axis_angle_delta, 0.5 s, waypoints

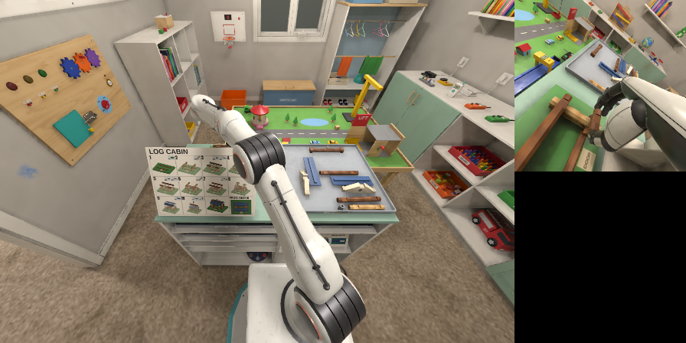R 668 237 102, 0 0 -100, -3 -100 0, 48, tips 22 32 177, 34 103 178, 9 99 177, -14 61 80, -31 60 72. Base. Head 0 48. Camera 21 158 692, 67 0 -74, 0 -100 0

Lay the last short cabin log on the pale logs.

position: -0.2 0.1 -0.4; rotation: -0.03 -0.10 -0.99 2.8; gripper: 3.3; thumb: 0.2 0.9 -0.1; index: -0.1 -0.8 -0.1; middle: -0.1 0.0 -0.1; ring: 0.0 0.0 0.0; little: 0.1 0.0 0.0
base: 0.0 0.0 0.0
head: -0.1 0.0
